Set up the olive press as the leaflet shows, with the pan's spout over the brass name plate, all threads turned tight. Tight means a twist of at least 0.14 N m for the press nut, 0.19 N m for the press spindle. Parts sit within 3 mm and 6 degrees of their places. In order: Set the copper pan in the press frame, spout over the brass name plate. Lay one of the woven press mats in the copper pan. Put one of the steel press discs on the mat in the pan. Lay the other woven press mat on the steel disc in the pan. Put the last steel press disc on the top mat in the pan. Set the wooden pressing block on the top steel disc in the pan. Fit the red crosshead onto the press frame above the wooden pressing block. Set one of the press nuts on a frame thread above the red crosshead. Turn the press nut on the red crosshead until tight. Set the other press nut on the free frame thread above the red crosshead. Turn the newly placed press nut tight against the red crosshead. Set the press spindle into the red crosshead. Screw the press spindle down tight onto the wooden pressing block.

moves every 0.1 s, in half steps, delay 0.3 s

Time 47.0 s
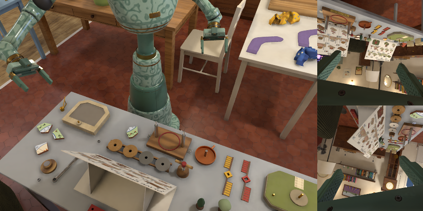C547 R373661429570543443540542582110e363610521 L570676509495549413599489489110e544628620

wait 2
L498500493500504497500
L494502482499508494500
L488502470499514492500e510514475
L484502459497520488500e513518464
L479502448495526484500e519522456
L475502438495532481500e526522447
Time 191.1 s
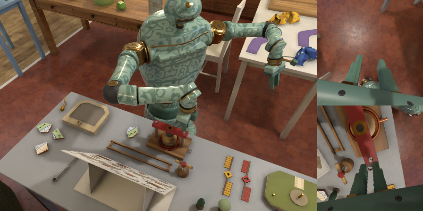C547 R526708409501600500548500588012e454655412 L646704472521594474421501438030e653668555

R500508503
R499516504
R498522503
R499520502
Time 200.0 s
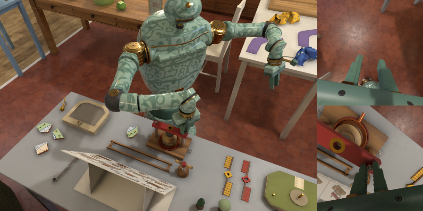C547 R526715409500600500598500520012e454664412 L646704472521594474421501438030e653668555

R499498502501606498500
R499498502501606498500
R499498502500608500500
R499498502500608500500
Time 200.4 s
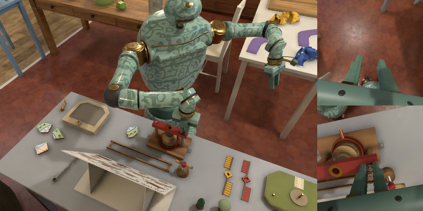C547 R526715409500600500589500454012e454659412 L646704472521594474421501438030e653668555

R499498502500606500500
R499498502500604500500
R499496502500604500500
R499496502500606500500
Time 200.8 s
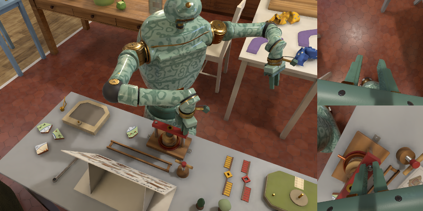C547 R526715409500600500519500402012e455651413 L646704472521594474421501438030e653668555

R499496502500606500500
R499496502500606500500
R499496502500606500500
R497496500500604500500
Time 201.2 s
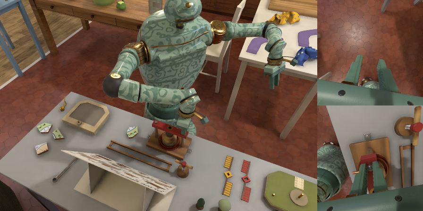C547 R526716410500600500453500412012e455647413 L646704472521594474421501438030e653668555

R497496500498604499500
R497496500498606499500
R497496500500606500500
R497496500500598500500e515462514
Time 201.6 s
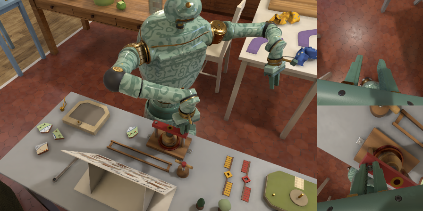C547 R527716410500600500402500480012e458639416 L646704472521594474421501438030e653668555

R497496500500562500500
hold
hold
hold
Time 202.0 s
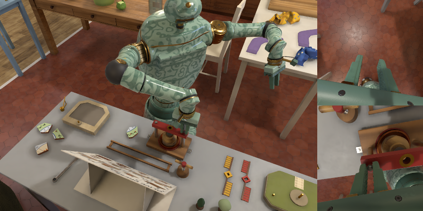C547 R527716410501600500410500544012e460632418 L646704472521594474421501438030e653668555

R497496500500500500512
hold
hold
hold
R500500500500490500500
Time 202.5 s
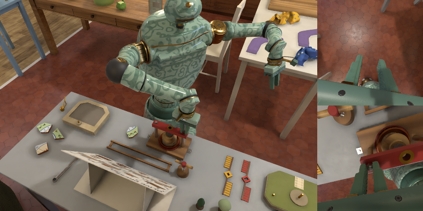C547 R527716410501600500411500546023e460632418 L646704472521594474421500438030e653668555

R500500500500454500500
R499498502499414502500
R499500502499396502500
R500500500500392500500
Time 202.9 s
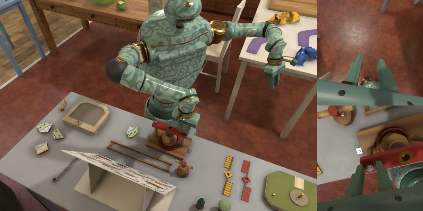C547 R526715410501600500408500539024e459633417 L646704472521594474421500438030e653668555

R500500500500392500500
R499500502500392500500
R500500503500392500500
R502500501499392502500
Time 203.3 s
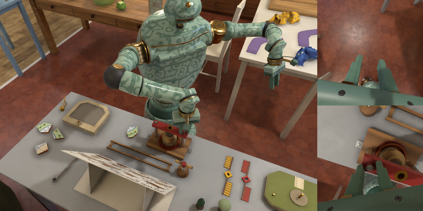C547 R526715410501600500403501474024e457639415 L646704472521594474421500438030e653668555

R500500500499392502500
R499498502500392500500
R499498502500392500500
R499500502500390500500
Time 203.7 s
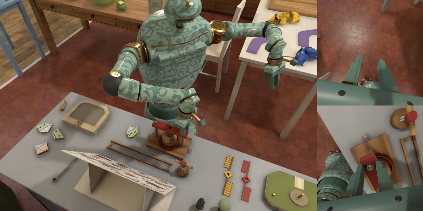C547 R527715410500600500460500408024e455648413 L646704472521594474421500438030e653668555

R502500501500390500500
R500500500500392500500
R499500502499392502500
R499500502499392502500
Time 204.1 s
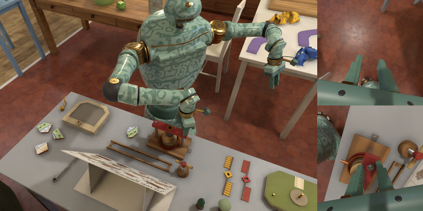C547 R526715410501600500530500404024e454653413 L646704472521594473421500438030e653668555

R500500500500392500500
R500500500500392500500
R499498502500392500500
R499498502500392500500
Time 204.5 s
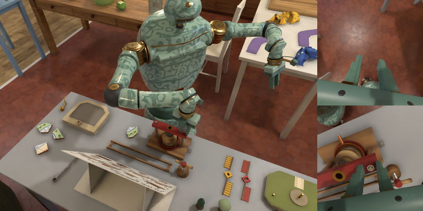C547 R526715410500600500593500464024e454661412 L646704472521594473421500438030e653668555

R499500502498392499500
R500500500498392499500
R500500500500392500500
R500500500500392500500
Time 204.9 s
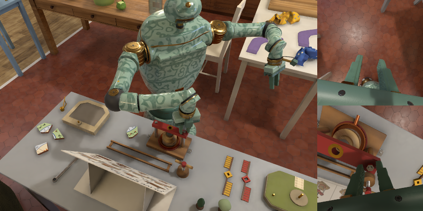C547 R526715409500600500594500533024e454665412 L646704472521594473421500438030e653668555

R499498502500392500500
R499498502500398500500
R500500503500436500500
hold
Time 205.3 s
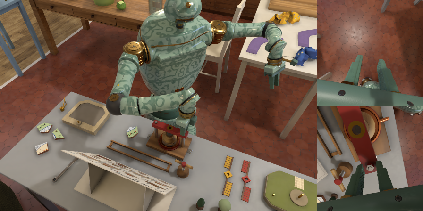C547 R526715409501600500542500591024e455672412 L646704472521594474421500438030e653668555

R500498500500496500500
R500498500500500500500
hold
R499500502500502500484
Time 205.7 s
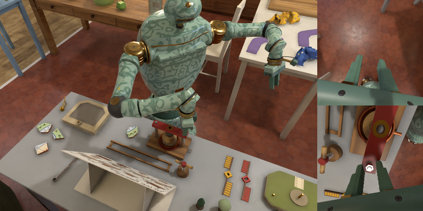C547 R526715409501600500494500600024e456676412 L646704472521594474421501438030e653668555

hold
R498498499500500500500
R499498502
R499498502500508500500
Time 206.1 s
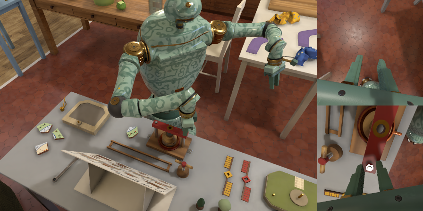C547 R526715409501600500494500600018e456676412 L646704472521594474421501438030e653668555

R499500502500544500496
R499500502500584500500
R499500502500604500500
R499500502500610500500
